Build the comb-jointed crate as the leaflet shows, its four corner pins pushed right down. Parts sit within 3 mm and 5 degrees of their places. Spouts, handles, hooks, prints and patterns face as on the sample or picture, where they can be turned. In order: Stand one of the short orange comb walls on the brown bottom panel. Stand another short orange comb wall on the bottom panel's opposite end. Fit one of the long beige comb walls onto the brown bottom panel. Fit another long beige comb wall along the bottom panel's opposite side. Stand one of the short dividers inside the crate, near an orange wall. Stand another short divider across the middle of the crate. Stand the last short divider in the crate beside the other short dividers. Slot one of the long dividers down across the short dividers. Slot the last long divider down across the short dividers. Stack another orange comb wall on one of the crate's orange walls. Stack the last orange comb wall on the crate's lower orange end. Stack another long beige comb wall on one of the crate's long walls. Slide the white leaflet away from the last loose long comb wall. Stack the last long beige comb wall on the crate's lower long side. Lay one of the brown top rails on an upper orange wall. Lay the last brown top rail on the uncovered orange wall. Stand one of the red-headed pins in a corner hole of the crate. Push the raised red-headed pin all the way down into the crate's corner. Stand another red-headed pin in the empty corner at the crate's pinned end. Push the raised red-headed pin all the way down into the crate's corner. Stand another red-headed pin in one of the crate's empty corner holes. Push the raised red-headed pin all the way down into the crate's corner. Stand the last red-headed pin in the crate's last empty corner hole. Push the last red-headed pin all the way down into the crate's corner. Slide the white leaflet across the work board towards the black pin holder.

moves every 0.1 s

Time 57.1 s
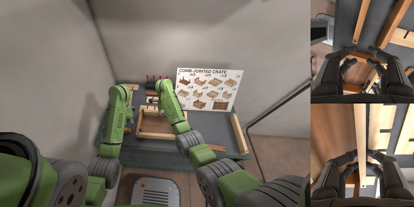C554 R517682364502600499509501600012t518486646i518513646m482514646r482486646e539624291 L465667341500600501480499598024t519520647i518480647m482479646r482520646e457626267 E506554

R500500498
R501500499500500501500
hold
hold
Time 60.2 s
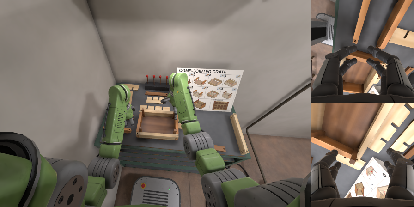C554 R533669364500600500454500589119t518433647i518568647m482567647r482433647e546623289 L465667341500600501480499598024t519520647i518480647m482479646r482520646e457626267 E506554

R520492499500481500500
R520492499500481500500m500501500
R519492499500481499500
R519492499500482499500
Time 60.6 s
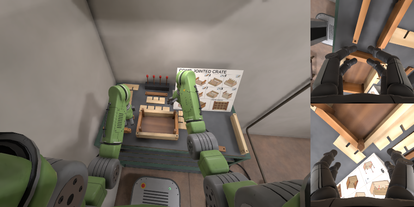C554 R542666364500600500432500573121t518432647i518568647m482568647r482432647e549621289 L465667341500600501480499598024t519520647i518480647m482479646r482520646e457626267 E506554

R519492498500481500500
R520492498500481500500
R520492499500481500500
R520492499500482500500
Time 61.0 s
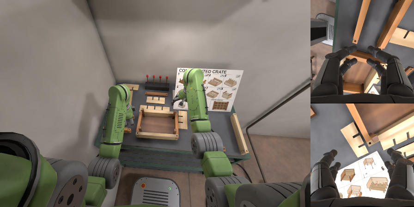C554 R549664364500600500416500554121t518432647i518568647m482568647r482432647e552619289 L465667341500600501480499598024t519520647i518480647m482479646r482520646e457626267 E506554

R519492499500482500500
R519493499500481500500
R519495499500481500500
R519501499500481499500
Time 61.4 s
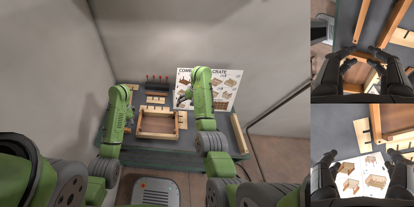C554 R558661364499600500403499526121t518432647i518568647m482568647r482432647e555616289 L465667341500600501480499598024t519520647i518480647m482479646r482520646e457626267 E506554

R518509498500483499500
R512522498500489500500
R505532499500495500500
R501529499
